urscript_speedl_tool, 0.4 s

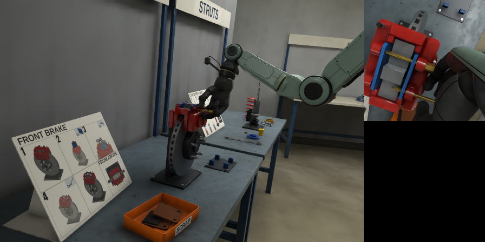R 95 217 1145, -59 51 -63, 30 86 41, 11, tips 22 35 129, 23 78 132, 8 52 89, -13 48 80. Base. Camera 1241, 2 22 97, 100 -9 0

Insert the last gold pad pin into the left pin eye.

speedl(in_tool([-0.027, 0.003, -0.006, -0.12, 0.16, -0.09]), a=5)
rq_move(232)
set_thumb([0.000, 0.000, 0.000])
set_index([0.001, -0.002, -0.002])
set_middle([0.000, 0.000, 0.000])
set_ring([0.000, 0.000, 0.000])
set_base([0.000, 0.000, 0.000])
